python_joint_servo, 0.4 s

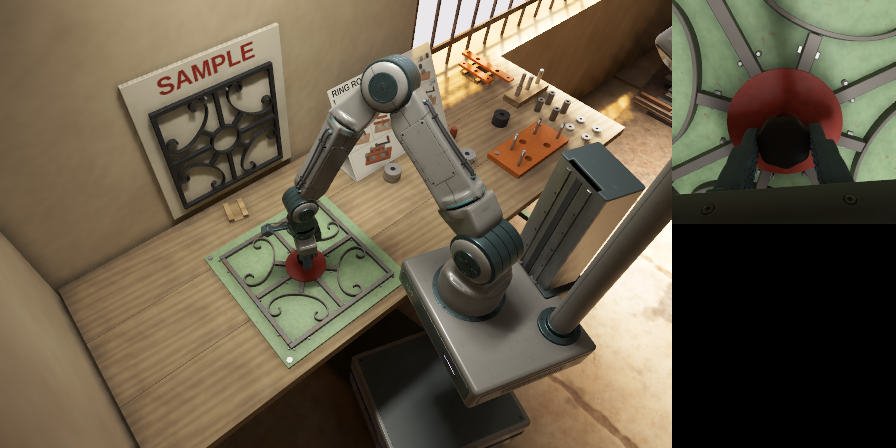R joints 71 46 34 121 -54 29 7, 368 -287 56, 0 0 -100, -6 -100 0, 42. Torso joints 580. Base. Camera 545 420 1134, -22 -57 -79, -94 35 0
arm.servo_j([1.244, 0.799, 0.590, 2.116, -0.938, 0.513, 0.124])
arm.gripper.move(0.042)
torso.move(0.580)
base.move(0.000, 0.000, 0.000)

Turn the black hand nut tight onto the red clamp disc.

arm.servo_j([1.067, 0.738, 0.378, 2.116, -0.683, 0.414, 0.849])
arm.gripper.move(0.032)
